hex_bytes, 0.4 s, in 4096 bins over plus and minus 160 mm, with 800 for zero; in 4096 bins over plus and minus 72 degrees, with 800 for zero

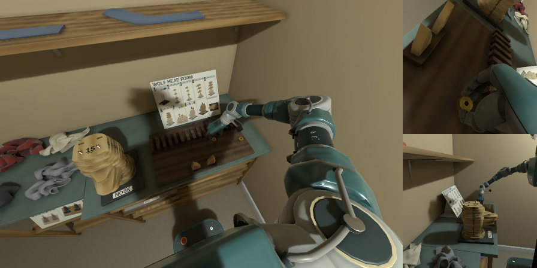R 74 664 456, 0 100 -1, -96 0 -26, 21, tips 15 28 125, 24 63 126, 6 64 125, -10 40 62, -21 40 56. Base. Head -20 53. Camera 717, 0 80 59, 100 0 0

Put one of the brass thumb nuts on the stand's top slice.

82AA9A48480B7FF78AF048008008008008008007FC7F37F78018007E17FA7FE7EB800800800800800
